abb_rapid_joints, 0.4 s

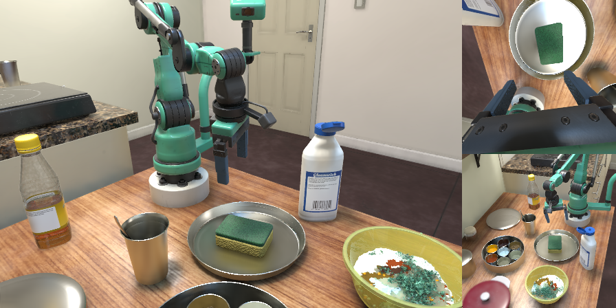R joints 26 -12 109 6 98 146, 207 -80 158, -8 16 -98, 13 -98 -17, 76. Camera 485 -524 396, -50 78 -39, 85 53 -2
MoveAbsJ [26.3,-12.3,109.0,6.4,98.2,146.1], vmax, fine, tool0;
g_MoveTo 76.0;

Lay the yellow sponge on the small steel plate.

Stop;
